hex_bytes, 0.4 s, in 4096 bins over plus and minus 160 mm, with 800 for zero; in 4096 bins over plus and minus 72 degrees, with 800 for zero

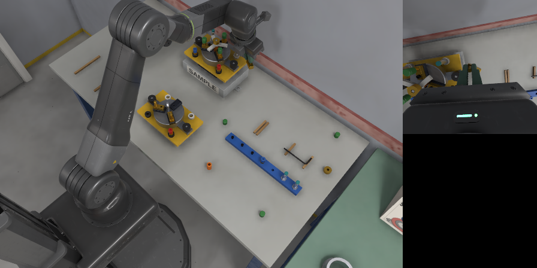R 155 899 817, 21 96 17, 67 -2 -74, 8. Base. Camera 1068, -1 87 49, 100 1 0

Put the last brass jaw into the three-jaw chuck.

2CE6A3686720802A48FF2800800800
